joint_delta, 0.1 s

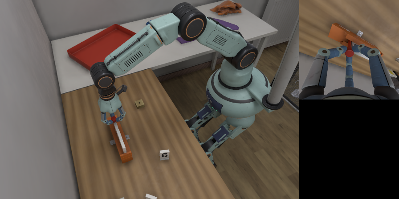R joints -2 36 69 0 64 -88, 587 19 124, 0 0 -100, 1 100 0, 16, tips 0 -15 145, 14 8 145, -15 9 145. Torso joints 200. Base. Camera 635 603 879, -23 -62 -75, -92 38 -3

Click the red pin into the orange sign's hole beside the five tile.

R500499498500505500504t500527483i467481474m534481473 B500500500
